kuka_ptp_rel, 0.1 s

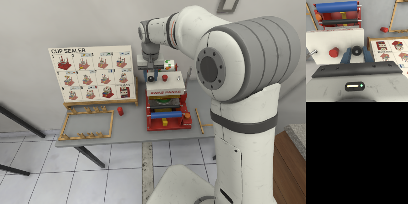R joints -58 29 86 0 64 -165, 371 492 265, 0 1 -100, -67 74 1, 36. Torso joints 463. Base. Head 36 53. Camera -17 194 736, 48 35 -80, 59 -81 0

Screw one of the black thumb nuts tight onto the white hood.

PTP_REL {A1 -0.07, A2 0.00, A3 -0.06, A4 -0.08, A5 0.03, A6 5.86}
GRIP(22.5)
